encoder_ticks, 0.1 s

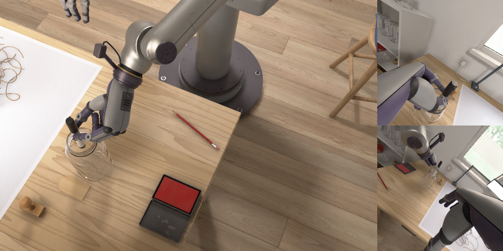R joints -32 30 106 -53 26 49, 546 0 241, 0 0 -100, 93 38 0, 106, tips 16 -12 136, 28 115 137, 6 116 138, -18 116 134. L joints 4 50 59 126 -18 -65, 803 242 205, 67 -49 -55, -47 -86 19, 0, tips 17 -36 137, 24 -64 139, 6 -33 87, -11 -29 78. Camera 920 664 987, -33 -29 -90, -68 73 1
1682,2390,3251,1446,2341,2601,106,16,-12,136,28,115,137,6,116,138,-18,116,134,2091,2614,2715,3487,1839,1305,0,17,-36,137,24,-64,139,6,-33,87,-11,-29,78

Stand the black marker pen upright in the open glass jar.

1682,2390,3251,1447,2341,2601,106,16,-12,136,28,115,137,6,116,138,-18,116,134,2092,2627,2719,3444,1849,1350,0,19,-42,136,22,-58,137,5,-33,87,-11,-29,78
